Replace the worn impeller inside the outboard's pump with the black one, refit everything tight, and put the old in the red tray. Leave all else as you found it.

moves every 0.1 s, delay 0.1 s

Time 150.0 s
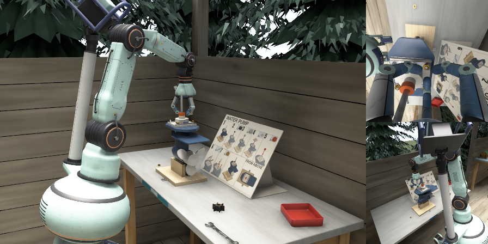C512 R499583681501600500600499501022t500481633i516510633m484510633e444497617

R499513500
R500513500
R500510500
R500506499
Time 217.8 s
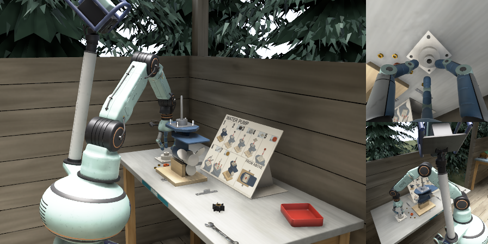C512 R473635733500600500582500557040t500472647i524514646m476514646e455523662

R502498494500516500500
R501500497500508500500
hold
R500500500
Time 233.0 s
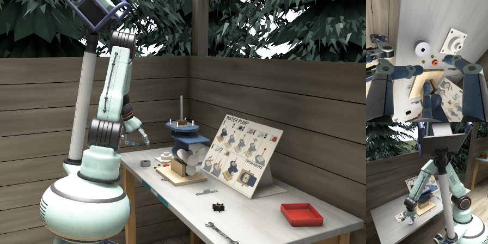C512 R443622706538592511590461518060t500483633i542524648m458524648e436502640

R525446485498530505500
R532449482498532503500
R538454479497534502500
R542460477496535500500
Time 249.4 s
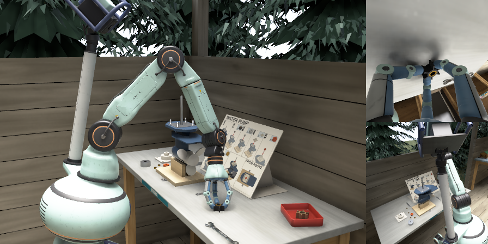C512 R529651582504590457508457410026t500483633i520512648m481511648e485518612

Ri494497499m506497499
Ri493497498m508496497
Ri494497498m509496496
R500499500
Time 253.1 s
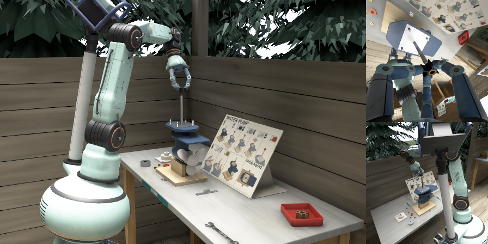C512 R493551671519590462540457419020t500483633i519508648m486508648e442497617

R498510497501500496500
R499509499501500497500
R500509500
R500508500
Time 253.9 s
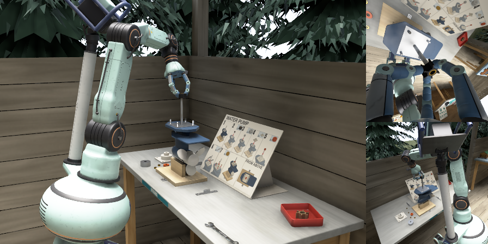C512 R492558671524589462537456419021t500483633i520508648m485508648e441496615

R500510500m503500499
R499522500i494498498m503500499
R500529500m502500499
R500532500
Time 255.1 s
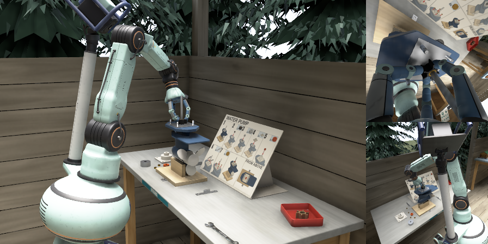C512 R492587671524589462537455419022t500483633i520509648m483508647e444498621

hold
Ri504502500m496502499
Ri504502499
hold
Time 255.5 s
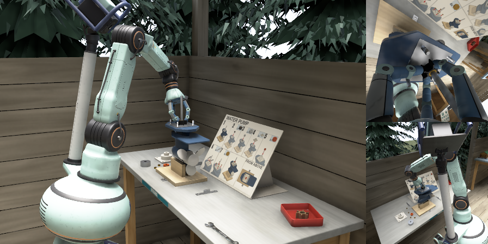C512 R492588671524589462537456419024t500483633i521510649m482509647e444498621

Ri504503500m496503500
Ri504504500m495503500
Ri503504499m495503500
Ri503503499m495504500
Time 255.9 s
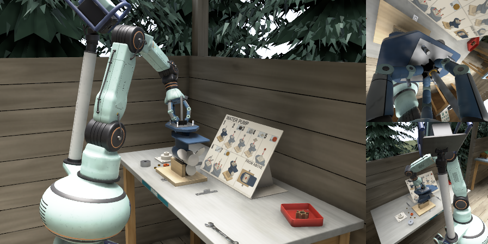C512 R492588671524590462537456419031t500483633i525512648m478512646e444498621

Ri504503500m495504501
Ri505504500m494504500
Ri505504500m494503500
Ri505503500m495503500
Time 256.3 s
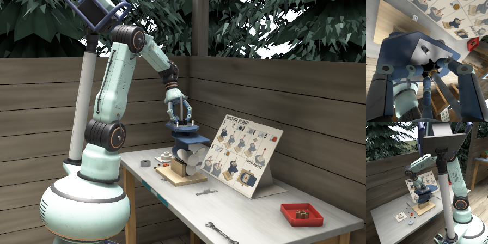C512 R492588671524590462537456419039t500483633i529516647m472516647e444498621

Ri505503499m494504500
R500499500
R499494502m497502500
R498488503i501501500
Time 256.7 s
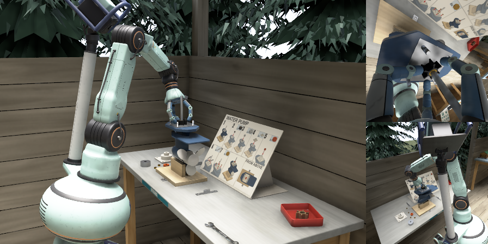C512 R492588671524589462537456419048t500483633i535520647m465520647e444498621

R498485504
R497484505500499500500
R491486512500494502500
R483488521501488503500
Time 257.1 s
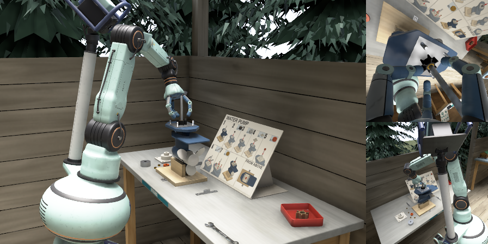C512 R490581673524590463539456419050t500483632i535521646m465521647e443497620

R474491531502479505500
R467496537503471506500
R463506537503466506500
R463517535503463505500
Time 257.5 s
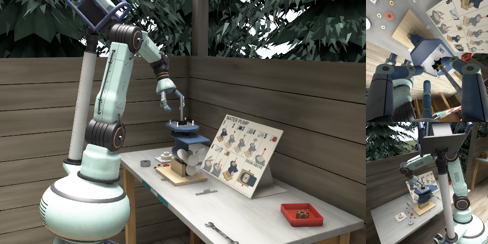C512 R481578685528592473563461433050t500483633i535521646m465521647e442497621

R464529531503462503500
R465538526502463501500
R465547523502465499500
R467552519501468498500
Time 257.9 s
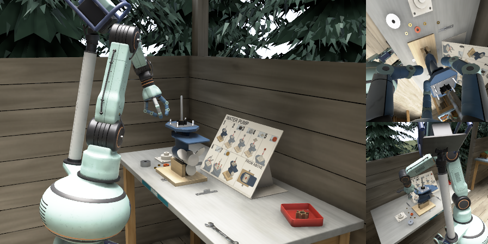C512 R465589699534594493590465476050t500483633i535521646m464521647e440497623

R471555514501472497500
R473557510501475497500
R475558507500479497500
R477559505500482497500
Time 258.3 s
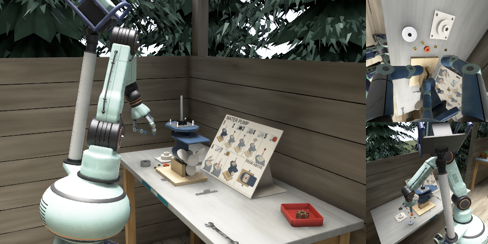C512 R452612706539592509590460515050t500483633i535521646m464521647e438500633

R480556502501485497500
R484550500501488498500
R488539499500492499500
R492527499500495499500
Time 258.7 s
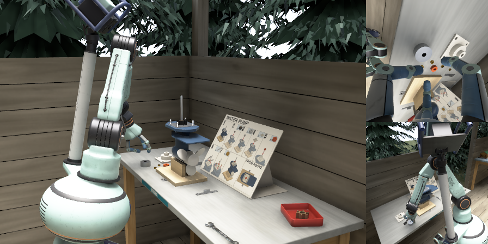C512 R443636708541590518582456535050t500483633i535521646m464521647e434507650

R496513499
hold
R500500500
hold
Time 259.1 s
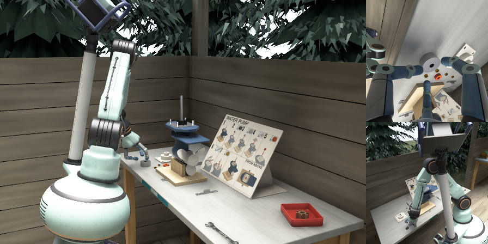C512 R441643708541589520580455539050t500483633i535521646m464521647e433511656

R500500500500499500500i507504500m493504500
hold
hold
Rm498501500
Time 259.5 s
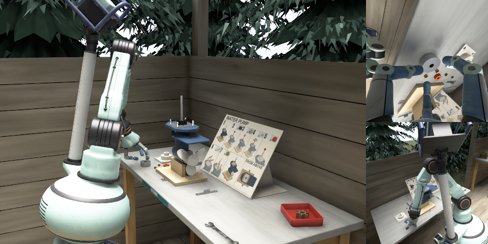C512 R441643708541589520580455539057t500483633i540523647m460523647e433511656

hold
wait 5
R502506501
R504513502
R505516503
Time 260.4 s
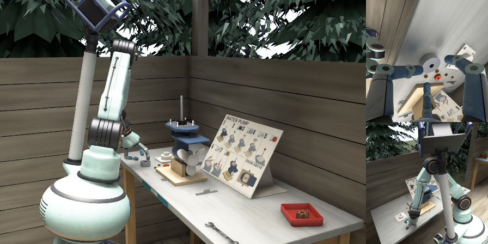C512 R441644708541589520580455539060t500483632i542525646m458524647e433512657

R505515503
R504513502
R503510501
hold
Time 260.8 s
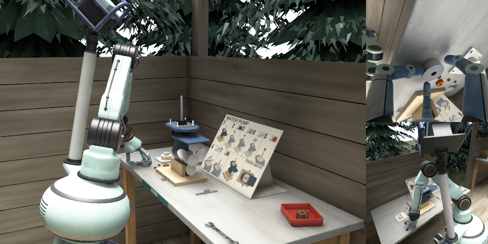C512 R443651709541589520580455539060t500483632i542525646m458524647e434517663

hold
R500500500
hold
Ri494497500m506496500
Ri495497501m505497501
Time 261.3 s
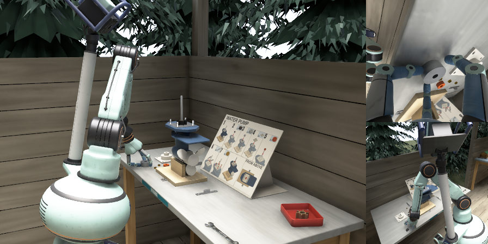C512 R443652709541589520580455539060t500483633i542525646m458524647e434517663

Rm505497501
Ri496497500m505497500
Ri495497500m505497500
Ri495497500m505497500
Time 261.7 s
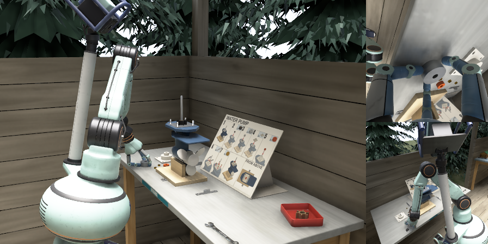C512 R443652709541589520580455539050t500483633i536521647m465520647e434517663

Ri495497500m505497500
Ri495497500m505497500
Rm505497500
Ri495497500m506497499
hold
Rm505498499
hold
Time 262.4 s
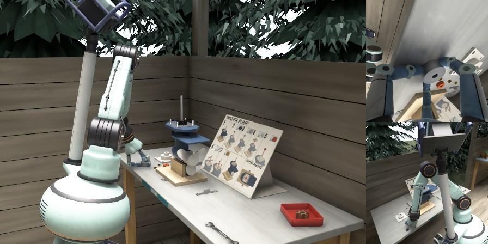C512 R444652709541589520580455539044t500483633i533518648m469517648e434517663

Ri495498499
hold
R500500500
R500496500
R500491500
R500488500500501500500
R500487500
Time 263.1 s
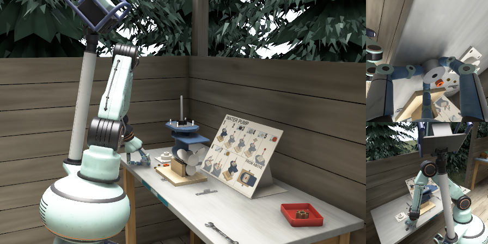C512 R443649709541589520580455539044t500483633i533518648m469517648e434515661

R503479498
R507469495
R511456492
R513446490
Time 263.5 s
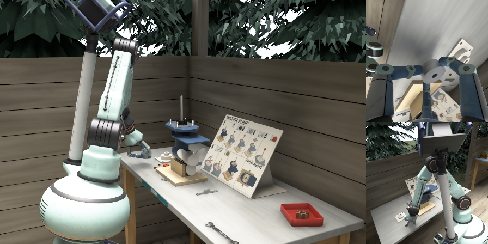C512 R446635707541589520580455539044t500483633i533518648m469517648e436507648

R515440488
R516440487
R517440487
R518438486
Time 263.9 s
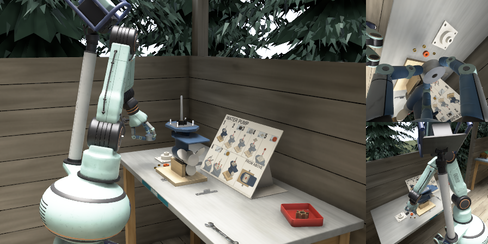C512 R452612702540589520580455539044t500483633i533518648m469517648e438499629

R519439485
R520440484
R521442482
R523442481
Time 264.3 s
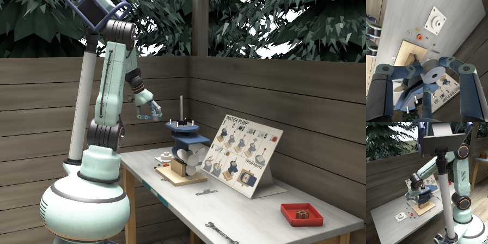C512 R461586696540589520580455539044t500483633i533518648m469517648e439495605

R526444479
R528446475
R532450471
R535457467
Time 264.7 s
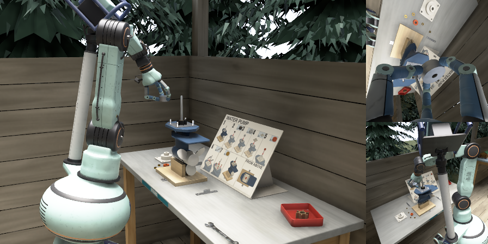C512 R472562686540589521580455539044t500483633i533518648m469517648e436495589

R536472464
R535485464
R527496471
R518502480
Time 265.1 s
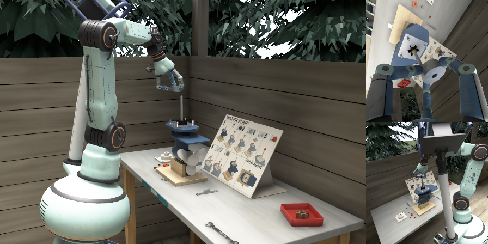C512 R487551671540589521580455539044t500483633i533518648m469517648e424496580

R509502490
R503501497
hold
hold
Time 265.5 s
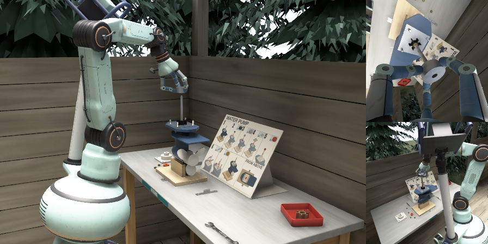C512 R491552667541589520580455539044t500483633i533518648m469517648e419496580

hold
R500506500
R501512500
R501513499
R500511500
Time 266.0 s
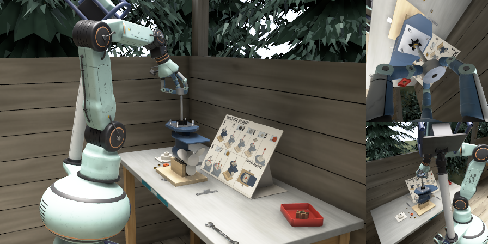C512 R491555667541589520580455539044t500483633i533518648m469517648e419496580

R499509500
R500509500
R500510500
R500510500
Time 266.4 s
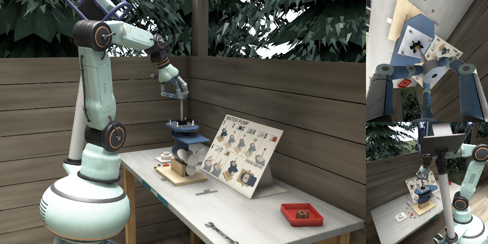C512 R491559667541589520580454539044t500483633i533518648m469517648e419496580

R500509500
R500509499
R500506500
hold
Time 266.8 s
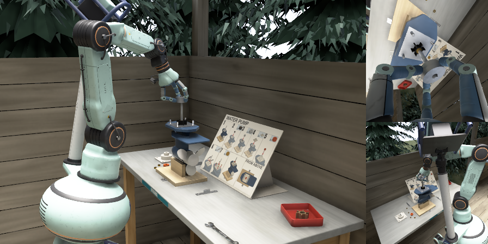C512 R491564667541589520580455539044t500483633i533518648m469517648e419496581

hold
hold
R500510500
R500521500
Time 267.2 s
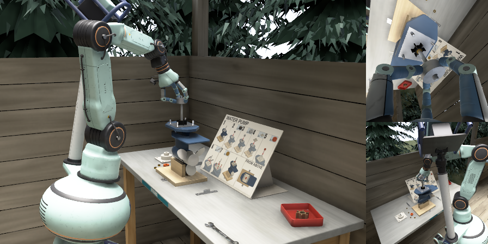C512 R491566667541589520580455539044t500483633i533518648m469517648e419495581

R500528500
R500531500
R500529500
R500525499
